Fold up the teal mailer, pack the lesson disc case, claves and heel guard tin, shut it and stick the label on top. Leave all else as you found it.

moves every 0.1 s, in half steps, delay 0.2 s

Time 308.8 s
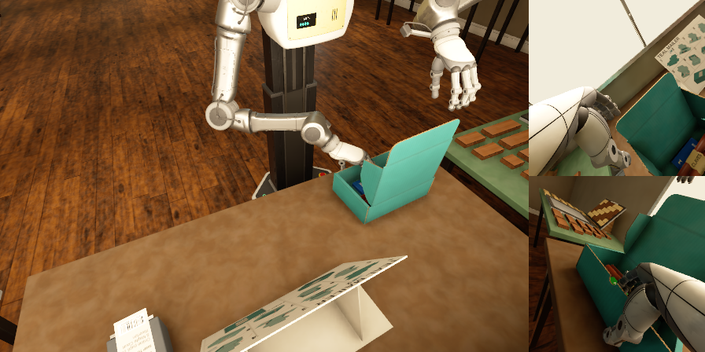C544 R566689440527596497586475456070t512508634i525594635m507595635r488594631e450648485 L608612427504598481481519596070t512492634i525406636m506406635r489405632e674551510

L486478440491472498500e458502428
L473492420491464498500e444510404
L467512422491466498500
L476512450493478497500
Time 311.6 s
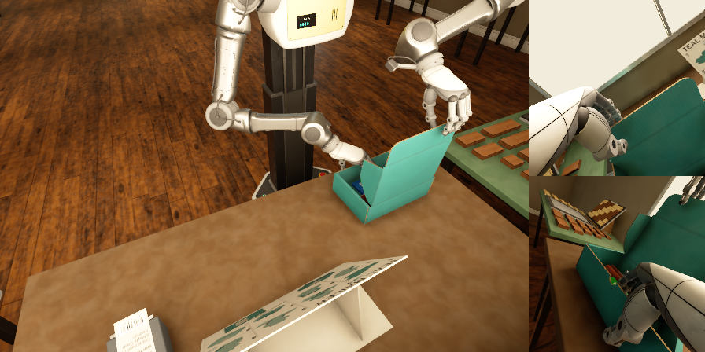C544 R566689440527596497586475456070t512508634i525594635m507594635r488594631e450649485 L603622411511597476458526587023t515471634i525431635m506434635r489436632e662562490

Lt501496500i500504500m500505500r500506499
Rm499490501 Li500504500m500505500r500505500
Lt501496500i500504500m500505500
Lt501496500i500504500m500505500r500502500
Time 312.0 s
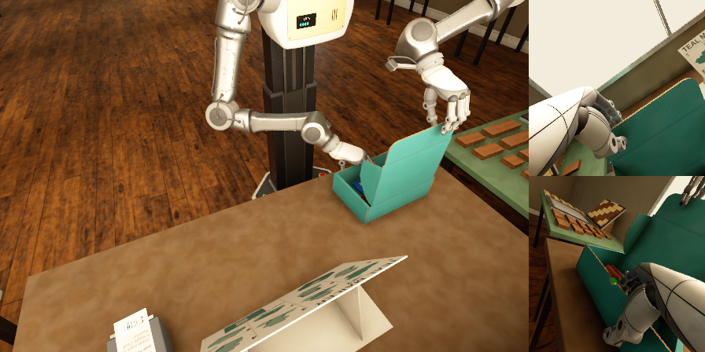C544 R566689440527596497586475456070t512508634i525594635m506594635r488594631e450649485 L603622411511597476458526587013t516467634i525436635m506440635r489443631e662562490

L496500507498500499500i500504500
L489502521488500495500t501496501i500505500
L484504535481500490500t501496501i500505500
L481508540477500489500t500501500i500505500e490532494
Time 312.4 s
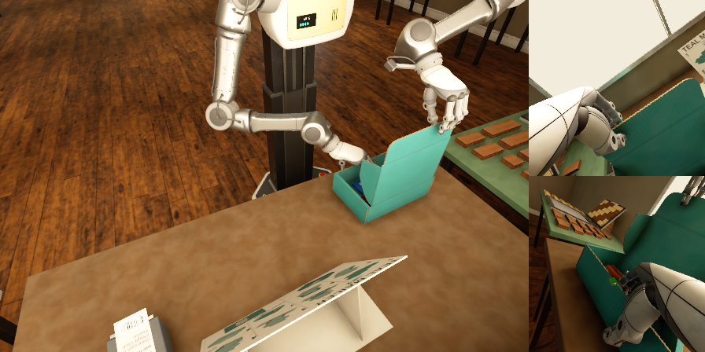C544 R566689440527596497586475456070t512508634i525594635m506594635r488594631e450648484 L602622413513595473459530586005t516463634i525440635m506445636r489444631e662564490

L479512540474498488500t501492497i499503498m500503498r500502499
L480516538472500486500t502482493i498507496m500507497r500504498
Rm500490501 L482520535470500487500t503472488i497511493m499509495r500505498
L483524533470500485500t502475489
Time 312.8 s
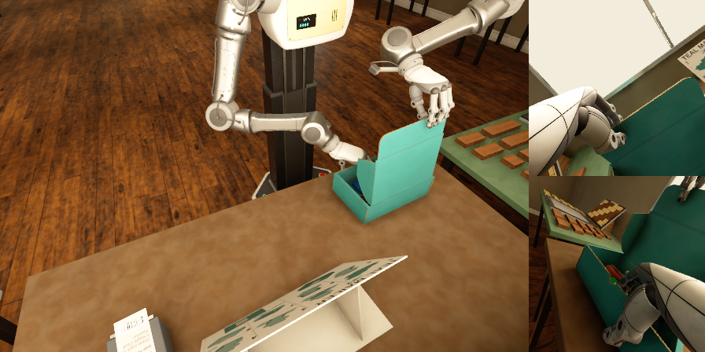C544 R566689440527596497586475456070t512508634i525594635m506594635r488594631e450649484 L599624420521587456462549579000t517460634i525445634m507445635r489444631e660572489

L486528526470498485500t502476490i498512495m499510495e472552486
L489534521470498487500t502477491r500506497e471556490
L491542514470500487500t502476490m500510495r500505498e474570502
L494548510472500486500t502477490m500510495e475582514
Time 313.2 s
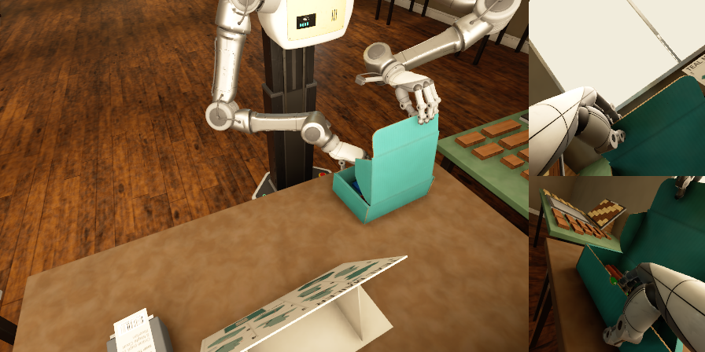C544 R566689440527596497586475456070t512508634i525594635m506595635r488594631e450649484 L596626426530572438468569565000t517457632i526444634m506444636r488442632e655582487

L497554505472500486500t502479491e476582520
L498556500470500487500t502479491e477580524
L498544500474500488500t502478490e478566522
L498526500t502476489i496513494
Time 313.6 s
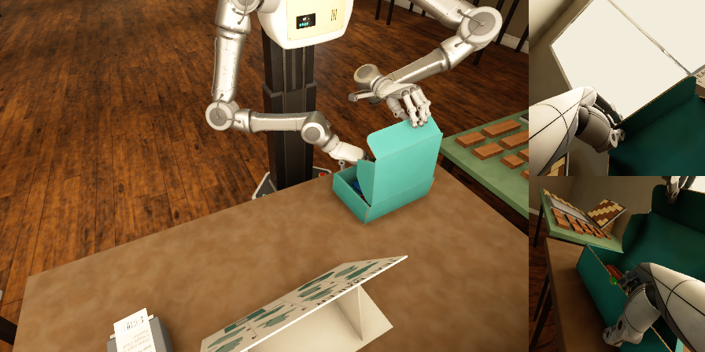C544 R566689440527596497586475456070t512508634i525594635m506594635r488594631e450649484 L595633428537553423477585547000t517457633i526443635m506442636r488443632e650598490

L498512500498500499500t503475489r500504498
L500508498t503475489
Lt503475489i496512495
L500510498t502485494i498507497m500507497r500502499
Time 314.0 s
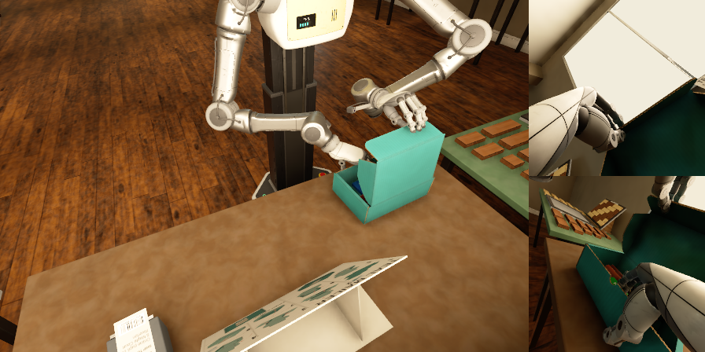C544 R566689440527596497586475456070t512508634i525594635m507594635r488594631e450649484 L595635428539546420480589542000t517458633i526443635m506442636r488443632e649602492

L498514500t500497499i500501499m500501499r500501500e498516511
Rm499490502 L499518502t500501500i501500500m500500499r500499500e500522518
L499518502m499500500e500524518
L497518505504500501500t500500499i500500499m499500500r500499500e498524519
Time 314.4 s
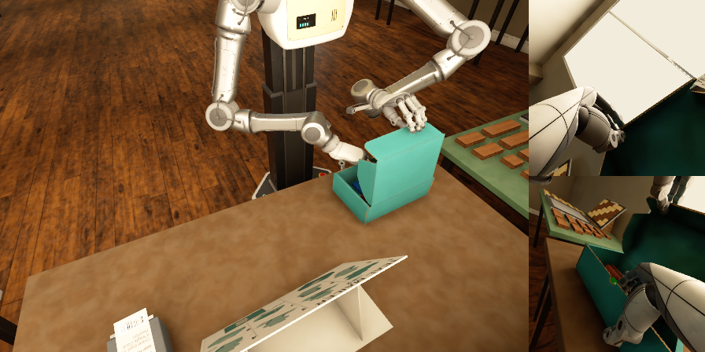C544 R566689440527596497586475456070t512508634i525594635m507594635r488594631e450649484 L594637429539546420480589542003t517460634i526441635m506440636r488442632e649604494

L497518505t500500499i500500499m500501500e500522518
L497518505t500502499i500498499m500498499r500497499e498522519
L497518505502500501500t499507500i500493500m501492499r501491499e501522520
L499518504503500503500t498511500i499489499m501488498r501486499e499522521
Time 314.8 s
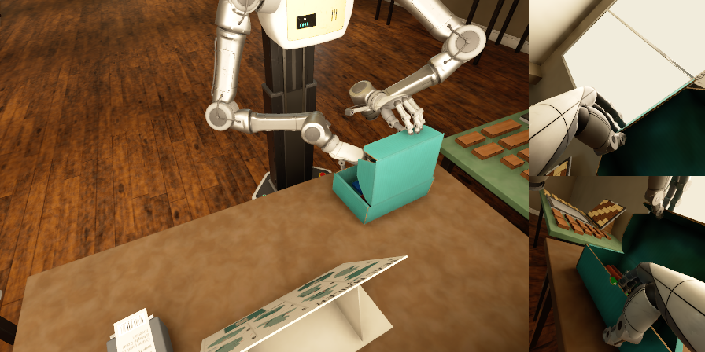C544 R566689440527596497586475456070t512508634i525594635m506594635r488594631e450649484 L594639430539547421480588543010t516463633i526438635m506436637r488440632e649609497

L499516504t498513501i499485500m501487498r501489499e498520519
L497516505502500501500t498512501i497484499m501487497r500489500e498520519
L497514505t499506500i497488499m501490497r500492500e498520519
L497516507t500502500r500494500e499520521
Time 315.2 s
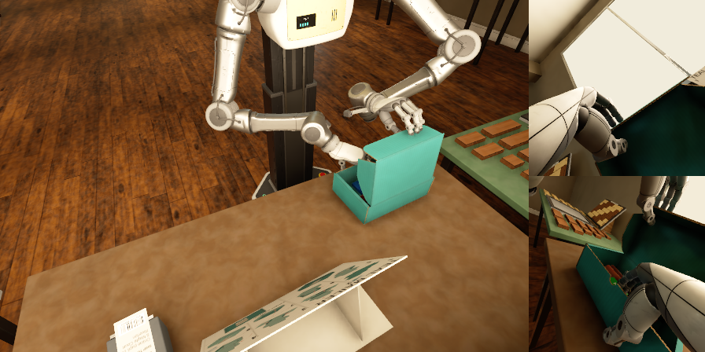C544 R566689440527596497586475456070t512508634i525594635m506594635r488594631e450649484 L593642431538549422478587544039t514476634i525421635m507420635r489424631e648613501

Rm500490501 L497516507502500500500t500499500i500500501m500501501e499520521
L500518500502500501500i501505501m499506502r500501500e497522523
L507530486i501508501m499508502r500503500e498526527
L514538474i501508500m499509501r500503500e496526528
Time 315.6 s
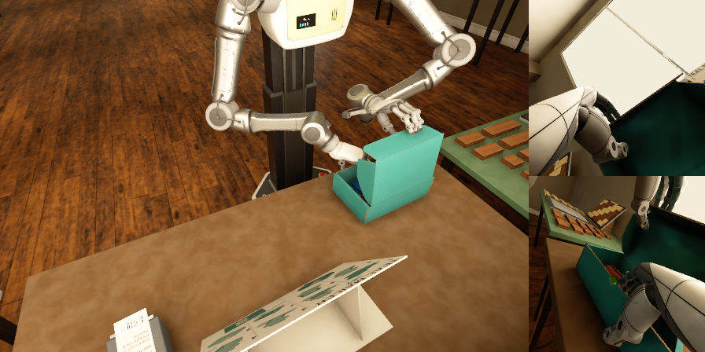C544 R566689440527596497586475456070t512508634i525594635m507594635r488594631e450649484 L592645432538550422478587545047t514477634i524415635m507414635r489417631e647617505

L517538467i501507500m499509500r500502500e495520522
Rm499490501 L520532464m499510499e496510509
L520526462i500501500m500509499e497500497
L521522458i500498500
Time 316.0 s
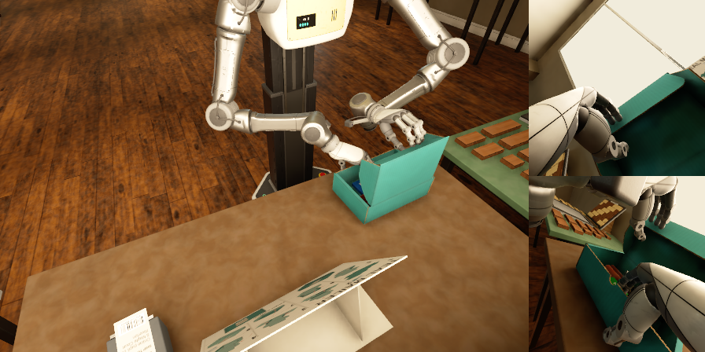C544 R566689440527596497586475456070t512508634i525594635m507594635r488594631e450649484 L595652426538550422478587544039t514477634i525423635m506420636r489420631e646621509

L521520458
L518516465
L510508481m500501500
L503502493m500499500
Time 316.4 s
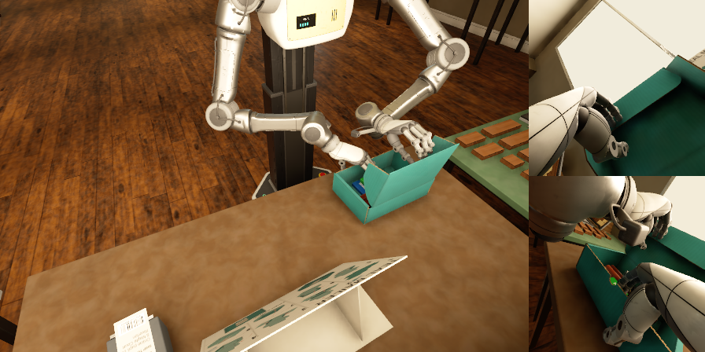C544 R566689440527596497586475456070t512508634i525594635m507594635r488594631e450649484 L600656418538550422478587545037t514477634i525421635m506426635r489420631e645621507

Lm500498500
L494496510m500497500
L482488537m500497500e504502509
Rm499491502 L472480562m500497500e506506515
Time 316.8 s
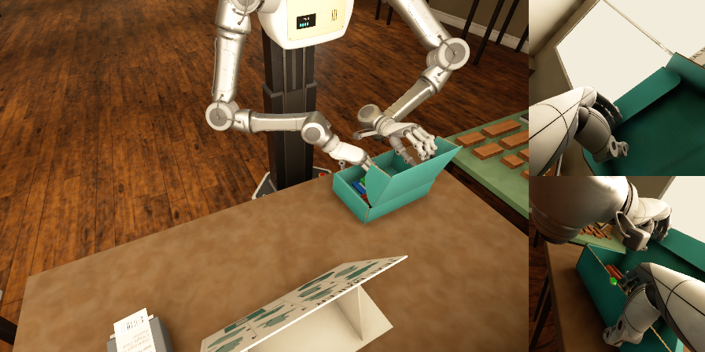C544 R566689440527596497586475456070t512508634i525594635m507594635r488594631e450649484 L599656418538550422478587545038t514477634i525421635m506424635r489420631e646621508

L466474572e504504509
L467466568504500501500m500499500e505500505
L472450554514500505500e509492502
L477438542523500511500e513488501
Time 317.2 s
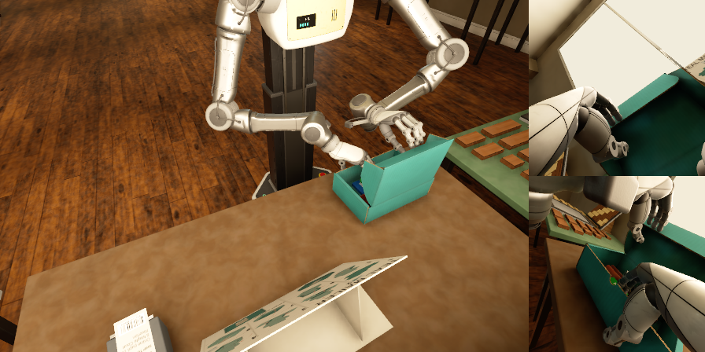C544 R566689440527596497586475456070t512508634i525594635m506594635r488594631e450649484 L593650432537551423478586546040t514477634i525421635m506421635r489420631e647621510

L483430533530500513500e513484495
L488432519532498515500e510484489
L500442498532498515500e508478484
L508452482532500515500e512472481
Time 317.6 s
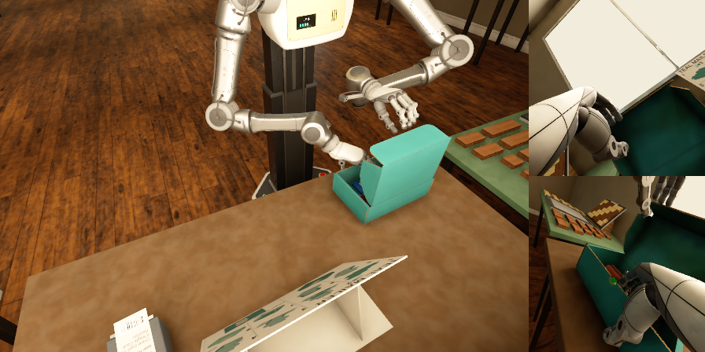C544 R566689440527596497586475456070t512508634i525594635m506594635r488594631e450649484 L589637439532569435470572562040t514477634i525421635m506421635r489420631e649618509

Rm500491501 L511456477535500516500e511470479
L509456477535500516500e509468475
L509456479535500516500e506468474
L511462477532500515500e507470476
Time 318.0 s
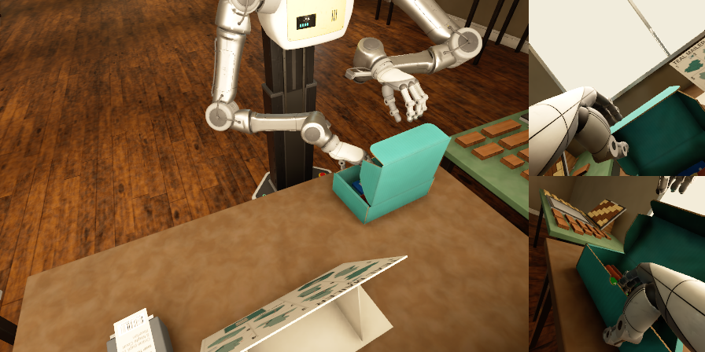C544 R566689440527596497586475456070t512508634i525594635m507594635r488594631e450649484 L590628436522587455462550578040t514477634i525421635m506421635r489420631e652612505

L515480470534500514500e506472480
L520496462535500516500e506474484
L521508458533500517500e505478486
Rm499492502 L522512456533500517500e503480485
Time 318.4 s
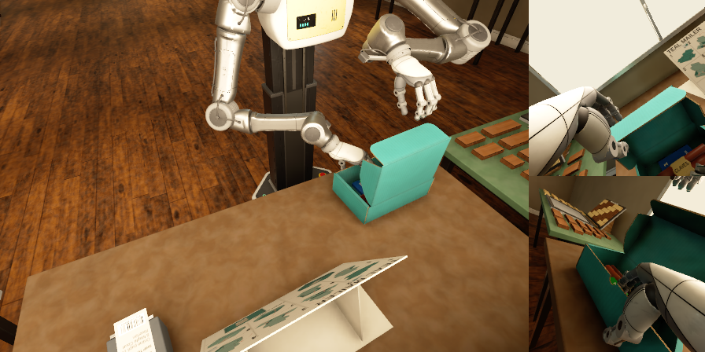C544 R566689440527596497586475456070t512508634i525594635m507594635r488594631e450649484 L593624430511597479458523588040t514477634i525421635m506421635r489420631e653606500

L522514454533500517500e498480482
L523518451535500516500e495480479
L526526446533500517500e490480476
L523526451526500514500
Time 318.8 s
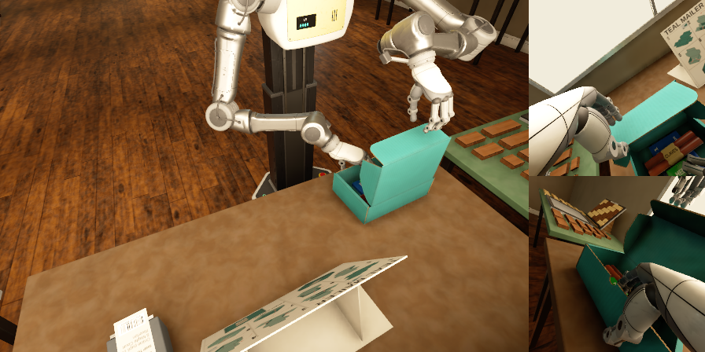C544 R566689440527596497586475456070t512508634i525594635m507594635r488594631e450649484 L597628421498600505457495590040t514477634i525421635m506421635r489420631e653602496

Rm499492501 L514516472514498507500
hold
hold
hold
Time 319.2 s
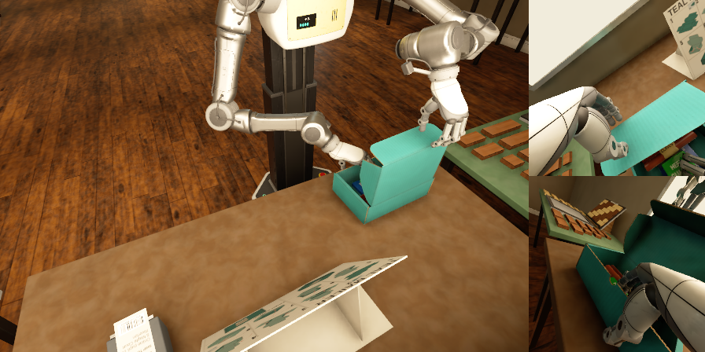C544 R566689440527596497586475456070t512508634i525594635m507594635r488594631e450649485 L600631415491598518457480588040t514477634i525421635m506421635r489420631e651600493

Rm499492502
hold
L500502500
L500502500
hold
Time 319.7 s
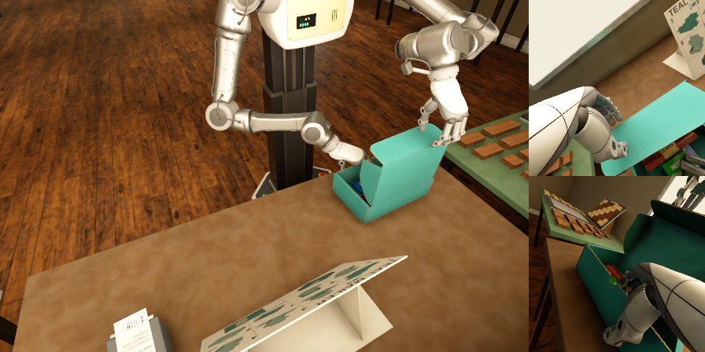C544 R566689440527596497586475456070t512508634i525594635m506594635r488594631e450649485 L600631415492598517457481588040t514477634i525421635m506421635r489420631e651600493

hold
L500512500500502500500
R495516503 L500526500502502501500
R494478501 L498530500
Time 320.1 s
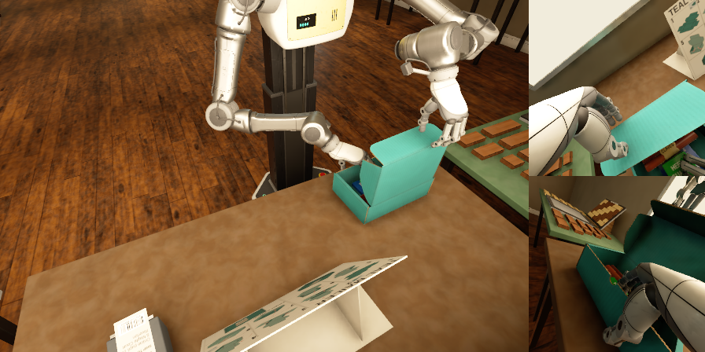C544 R566689440527596497586475456070t512508634i525594635m506594635r488594631e450649485 L600632415492598517457481588040t514477634i525421635m506421635r489420631e651600494

R491438498506502507500 L497530505
R471414492501500506500m500498500 L495528512500500500500
R442418491499496506500m501505499 L490524519
R417438489497492505500m501507499 L489516521495500497500
